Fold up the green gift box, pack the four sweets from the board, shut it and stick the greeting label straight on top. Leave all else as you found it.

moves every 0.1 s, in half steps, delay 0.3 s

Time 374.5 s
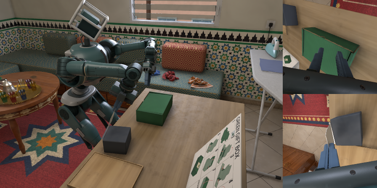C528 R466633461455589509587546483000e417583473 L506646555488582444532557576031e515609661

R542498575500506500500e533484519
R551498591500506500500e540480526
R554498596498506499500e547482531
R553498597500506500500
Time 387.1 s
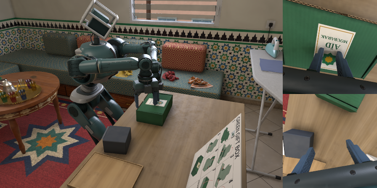C528 R502636476500600500597500524076e427586478 L519662529508600496535501594030e513603606

L510480497501500498500
L517484493
L531492488
L541498485
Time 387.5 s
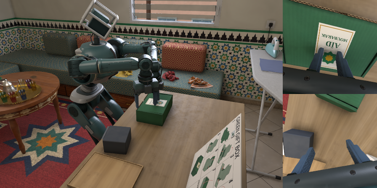C528 R502636475500600500597500524076e427586478 L519660529508600497535500594031e513603606

L534506487
L521512491
L510520497
L503526500
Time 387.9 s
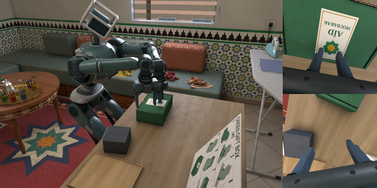C528 R502636475500600500597500524076e427586478 L526659526508600497535500594031e511603603

L500520500
hold
hold
hold
